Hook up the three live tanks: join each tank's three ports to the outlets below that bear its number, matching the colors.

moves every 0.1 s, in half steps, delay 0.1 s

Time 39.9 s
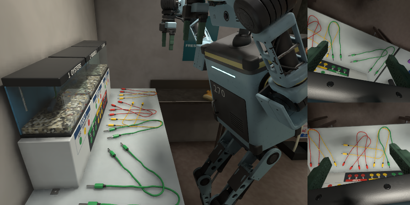C525 R518541507500600501525501403110e561502568 L536523435500600500524500403110e558494366

hold
B500499500
B500496498
B500491497
B500487495
B500483494
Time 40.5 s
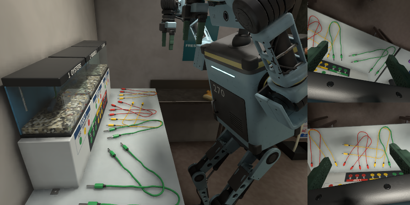C525 R518541509500600501525501403110e561502570 L535523437500600500524500403110e558494368

B499479492
B499476491
B499473490
B499470489
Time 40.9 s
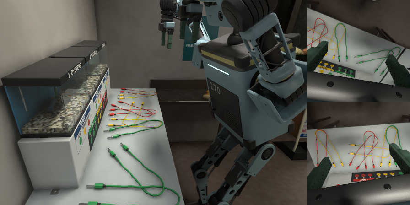C525 R517541522500600501522501402110e563502583 L533523449500600500521500402110e553494381

B499467488
B499465487
B499464486
B499463486
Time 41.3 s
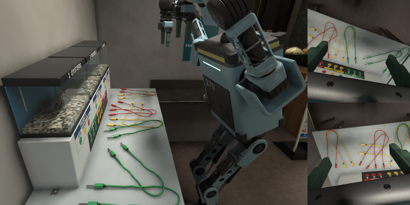C525 R517541537500600501519501402110e564502595 L530523464500600500518500402110e548494393

B499462486
B499463486
B499463486
B499464486
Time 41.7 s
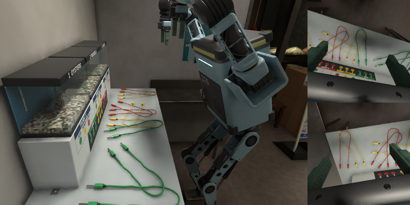C525 R517541560500600501514501401110e568502618 L527523486500600500513500401110e541494417

B499466487
B499467488
B499469489
B500472490
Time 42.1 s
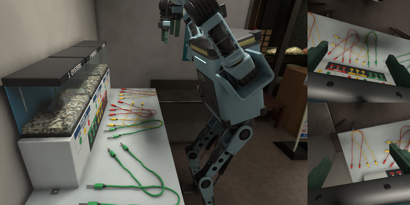C525 R519541578500600501510501401110e571502633 L525523504500600500509500400110e537494433

B500476490
B499479492
B499482493
B500486495
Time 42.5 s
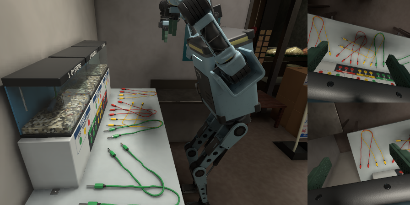C525 R520541589500600501508501400110e573502642 L524523515500600500507500400110e535494442

B500491497
B500495498
hold
hold
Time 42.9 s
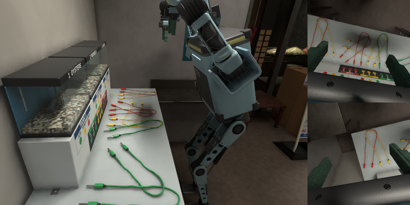C525 R520541595500600501507501400110e574502646 L524523521500600500506500400110e534494448

hold
hold
hold
hold
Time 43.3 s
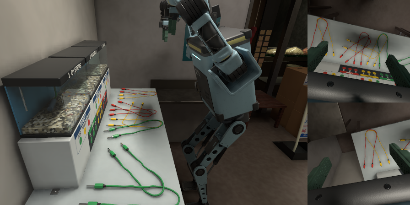C525 R520541594500600501507501400110e574502646 L524523520500600500506500400110e534494448

L502500501501500498500
L504502505505498496500
L506502510508496493500
L509502512512496491500
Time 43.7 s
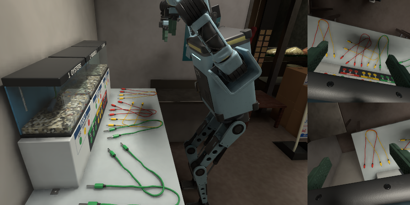C525 R520541595500600501507501400110e574502646 L525523521502600502507502400110e533494447

L512502516516496488500e495508485
L516502521520492486500e496508484
L518500524523490481500e492512482
L522496526526488476500e489516480
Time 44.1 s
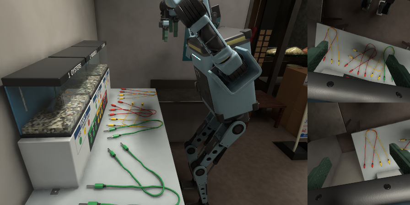C525 R520541595500600501507501400110e574502646 L528524525511598516512514402110e532496445

L522490529527486474500e488518477
L523484532530484471500e487522474
L525476533533482466500e486524471
L523470532533480459500e486528469
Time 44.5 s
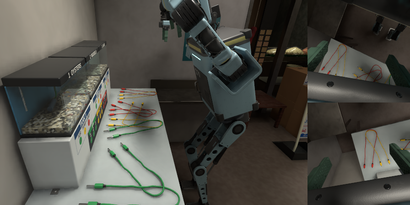C525 R520541595500600501507501400110e574502646 L533521532528588538528530409110e530500440

L520460530534478457500e487526470
L515452527534474453500e486534464
L508442523534472446500e488534465
L498434520534470441500e489536463
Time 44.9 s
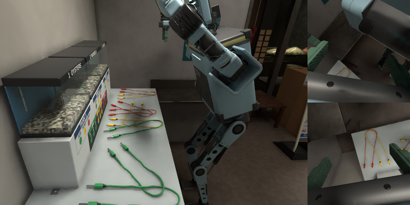C525 R520541595500600501507501400110e574502646 L537512538545562564555537425110e527506433

L487426515533470438500e490538462
L474424506532468433500e491538463
L456424496530468427500e493542459
L441426487528468424500e495544460
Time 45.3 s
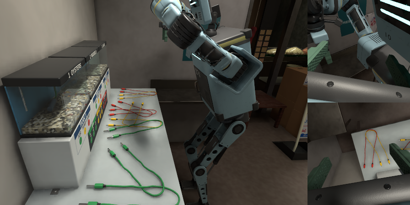C525 R520541595500600501507501400110e575502646 L533495540547520586585517449110e525514425

L427432479527468421500e497546461
L410442471527466417500e501546459
L397458462526466416500
L389474452524468415500
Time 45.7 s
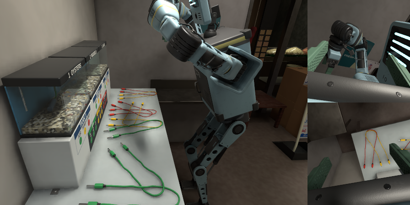C525 R520541595500600501506501400110e574502646 L515481535524479595590468471110e524523416

L380496444523470412500
L377516436522470409500
L378542432520470410500
L384562429519470412500
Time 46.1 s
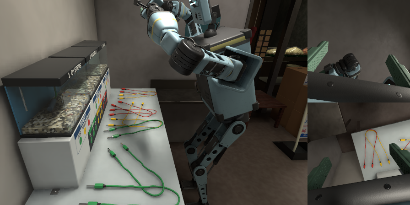C525 R520541595500600501507501400110e574502646 L489482522480462590556420479110e526533408

L395582426517470411500e516542468
L404598422517470411500e518542469
L412606417520470413500e522534469
L425602413523468416500e522528474
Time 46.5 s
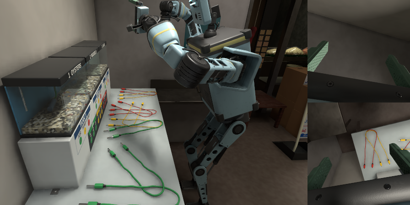C525 R520541595500600501507501400110e574502646 L466501506440479577499404473110e530543400

L438610411522466418500e521528475
L455614414520466421500e519528479
L472614417520466426500e522524478
L489614420518466429500e521522480
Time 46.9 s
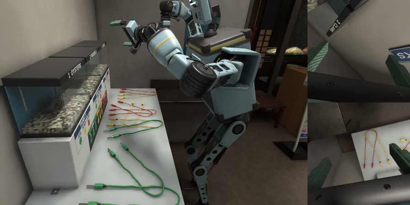C525 R520541595500600501507501400110e575502646 L453528485419516557451430449110e536550393

L503614423516466433500e520522481
L516606428513468438500e522518482
L524594435511468444500e520516486
L531588439509470448500e519516488
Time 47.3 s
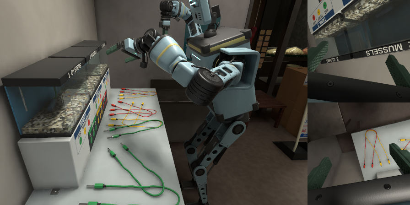C525 R520541595500600501507501400110e574502646 L455548471421545542440459431110e540554390

L536582445507472451500e515514490
L538570450505474455500e516510488
L541564457503476458500e511510493
L539550460501478466500e514508492
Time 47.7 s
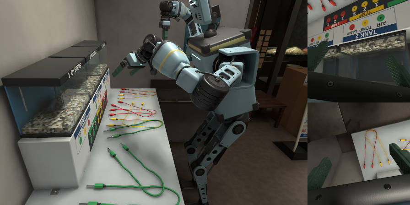C525 R520541595500600501507501400110e574502646 L463566459435570530446485417110e544557387

L538546466501480470500e514508492
L535536472502484473500e511506493
L530530476500488477500
L524522482498490483500
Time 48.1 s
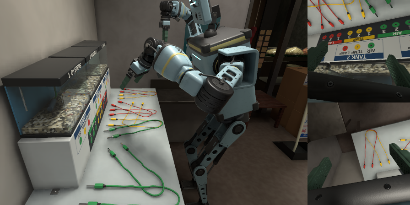C525 R520541595500600501507501400110e574502646 L471575452448582523455497411110e547559385

L517514487500492488500
L511512493501494491500
L505506496
hold
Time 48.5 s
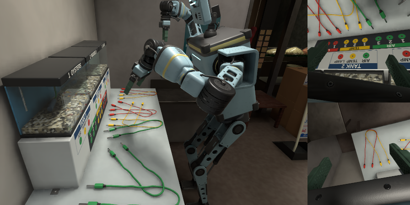C525 R520541595500600501506501400110e574502646 L474578449454587520460500408110e548559385

hold
L498508487500504500495
L495520472500508500483
L492536454500512500500
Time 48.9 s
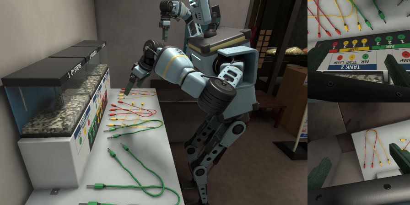C525 R520541595500600501507501400110e574502646 L474580447455587521458500409098e549559384

L488548440500516500487
L486554428500518500500
L485558422500518500487
L486560420500520500500
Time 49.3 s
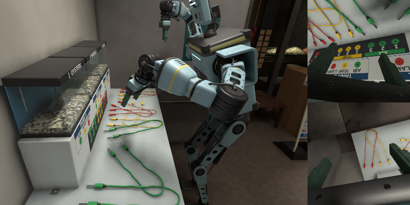C525 R520541595500600501507501400110e574502646 L471590433458587526448500415073e557562380

L485560422500520500486
L485560422499520502500
L485560422499520502486
L486560420500520500500
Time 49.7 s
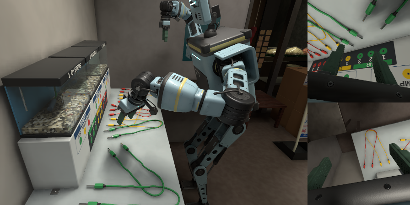C525 R520541595500600501507501400110e574502646 L467604416462587532435500424046e563565378

L487560423500520500488
L486560432500520500500
L485558443500516500500
L484550468499510502500
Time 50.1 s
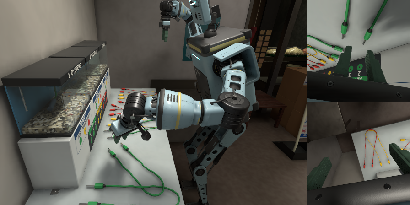C525 R520541595500600501507501400110e574502646 L464617400467586538425501434027e561569380

L489538491497506501500
L495518501
hold
L500500500
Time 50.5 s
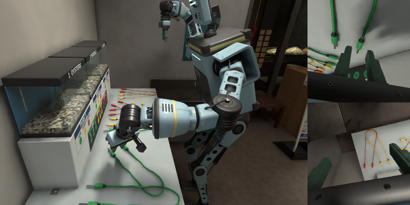C525 R520541595500600501507501400110e574502646 L462623398468587539422500437027e557573382

hold
L497502501
L492510507
L483522513
L476538518e475512516
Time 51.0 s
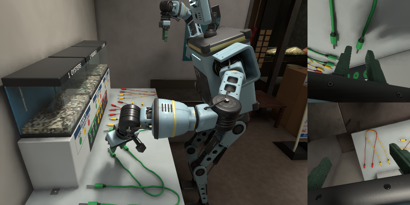C525 R520541595500600501507501400110e574502646 L461625399468587539422500437027e555574383

L474546522e471514518
L477540519
L487530515500498500497
L492520509
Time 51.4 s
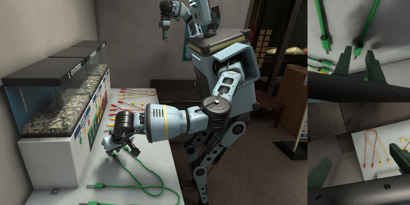C525 R520541595500600501506501400110e574502646 L456633403468587539422500437027e550577386

L497510505500500500500
L499504502
hold
hold
